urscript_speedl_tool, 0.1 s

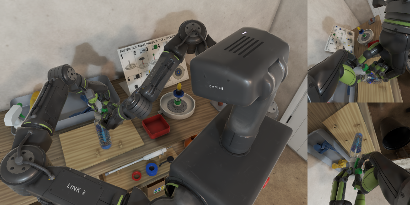R -194 610 606, -82 8 57, -3 98 -19, 6, tips 18 30 106, 22 59 108, 6 43 71, -10 40 63, -21 39 57. L -197 606 619, -1 100 0, -64 -1 -77, 22, tips 9 -26 124, 20 -63 125, 4 -63 125, -13 -63 122, -30 -62 110. Base. Camera 1694, 1 68 73, 100 -1 0

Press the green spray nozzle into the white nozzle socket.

speedl(in_tool([0.006, 0.001, -0.003, 0.00, 0.00, 0.00]), a=5) # right
rq_move(255) # right
set_thumb([0.000, 0.000, 0.000]) # right
set_index([0.000, 0.000, 0.000]) # right
set_middle([0.000, 0.000, 0.000]) # right
set_ring([0.000, 0.000, 0.000]) # right
set_little([-0.005, -0.010, -0.005]) # right
speedl(in_tool([0.000, 0.000, 0.000, 0.00, 0.00, 0.00]), a=5) # left
rq_move(236) # left
set_thumb([0.000, 0.000, 0.000]) # left
set_index([0.000, 0.000, 0.000]) # left
set_middle([0.000, 0.000, 0.000]) # left
set_ring([0.000, 0.000, 0.000]) # left
set_little([0.000, 0.000, 0.000]) # left
set_base([0.000, 0.000, 0.00])
